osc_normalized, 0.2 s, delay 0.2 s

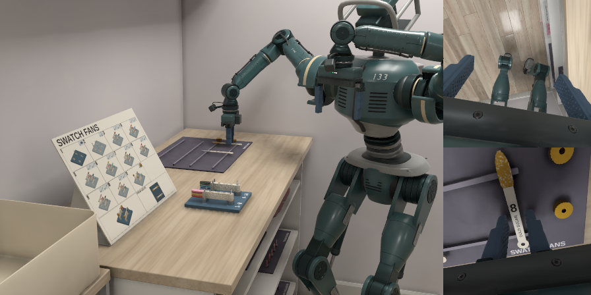R 112 -598 827, -1 -1 -100, -89 -46 1, 24. L 459 122 1106, 0 0 -100, 0 -100 0, 110. Base. Camera 1706 894 1399, -69 -67 -26, -70 72 0

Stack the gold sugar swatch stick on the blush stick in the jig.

[-0.003, 0.004, -0.001, 0.000, 0.000, 0.000, 1.00, 0.000, 0.000, 0.000, 0.000, 0.000, 0.000, -1.00, 0.000, 0.000, 0.000]
